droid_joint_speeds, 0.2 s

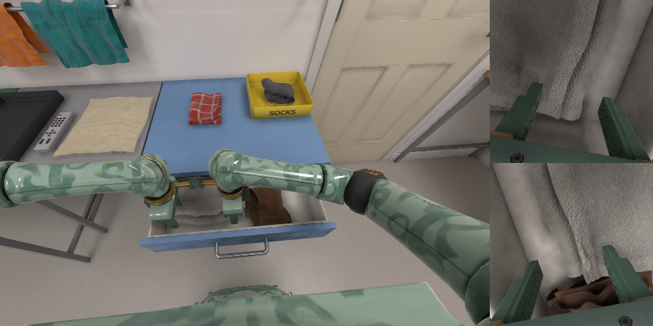R joints 58 11 -78 98 93 -119 30, 384 10 735, -6 1 -100, 100 0 -6, 63. L joints 81 45 -105 116 91 -86 12, 385 182 733, -6 0 -100, -100 -1 6, 59. Torso joints 258. Base. Head -5 55. Camera 172 -6 1281, 57 -5 -82, -9 -100 0

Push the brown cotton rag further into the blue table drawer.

[0.27, 0.08, -0.02, 0.27, 0.43, -0.21, 0.33, 0.58, 0.41, 0.11, 0.04, 0.33, 0.36, -0.22, 0.49, 0.50, -0.002, 0.000, 0.000, 0.00, 0.00, 0.00]
